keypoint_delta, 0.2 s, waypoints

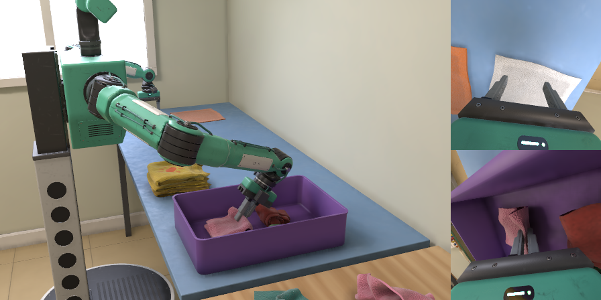R 35 700 1305, -56 81 -19, 77 59 26, 8. L -411 670 2427, 0 100 0, -94 0 -33, 78. Base. Camera 740, -1 34 94, 100 2 0

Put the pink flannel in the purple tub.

R499496501480484493522515507 L500501500499499501499499501 B500500500
